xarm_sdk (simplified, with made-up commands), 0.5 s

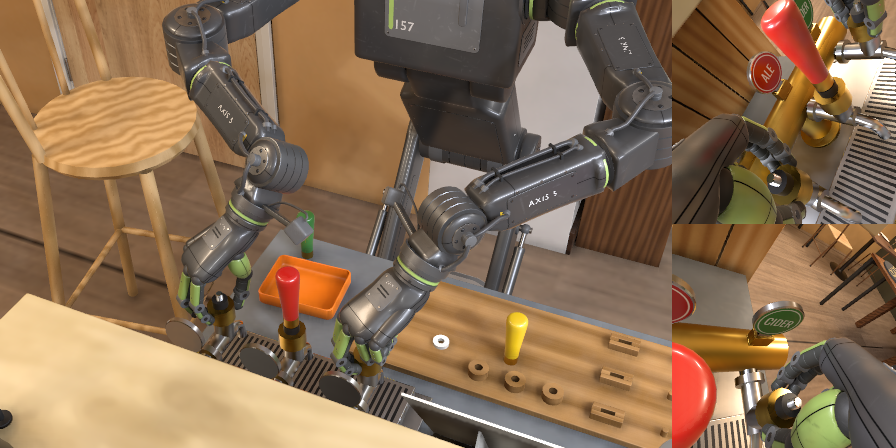R 628 -108 153, 0 -1 -100, 80 -60 0, 30, tips 16 24 124, 24 69 126, 6 69 125, -10 42 56, -22 42 51. L 626 111 154, -1 0 -100, -80 60 0, 30, tips 14 -24 124, 24 -69 126, 6 -69 126, -10 -41 56, -22 -41 51. Base. Camera 1284 384 985, -69 -33 -65, -42 91 -2
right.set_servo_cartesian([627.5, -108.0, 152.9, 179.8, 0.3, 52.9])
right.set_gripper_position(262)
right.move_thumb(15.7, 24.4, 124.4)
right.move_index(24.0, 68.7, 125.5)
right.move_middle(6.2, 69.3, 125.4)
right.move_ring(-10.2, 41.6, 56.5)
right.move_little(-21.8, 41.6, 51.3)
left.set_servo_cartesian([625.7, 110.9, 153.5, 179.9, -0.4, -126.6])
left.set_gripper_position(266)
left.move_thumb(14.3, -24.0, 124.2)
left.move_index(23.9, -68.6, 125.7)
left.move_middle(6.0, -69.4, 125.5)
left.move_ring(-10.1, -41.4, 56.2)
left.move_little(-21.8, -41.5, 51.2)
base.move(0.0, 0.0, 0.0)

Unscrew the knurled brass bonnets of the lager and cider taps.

right.set_servo_cartesian([627.2, -109.5, 153.7, 179.9, 0.0, 96.9])
right.set_gripper_position(128)
right.move_thumb(16.7, 53.4, 114.4)
right.move_index(21.8, 52.5, 120.4)
right.move_middle(5.7, 54.3, 119.5)
right.move_ring(-10.2, 43.4, 55.6)
right.move_little(-21.3, 41.0, 51.8)
left.set_servo_cartesian([625.7, 110.4, 153.1, 179.9, -0.4, -82.4])
left.set_gripper_position(134)
left.move_thumb(17.7, -51.2, 115.1)
left.move_index(22.5, -54.7, 121.4)
left.move_middle(5.5, -54.9, 120.4)
left.move_ring(-10.6, -43.0, 55.6)
left.move_little(-21.4, -41.6, 50.9)
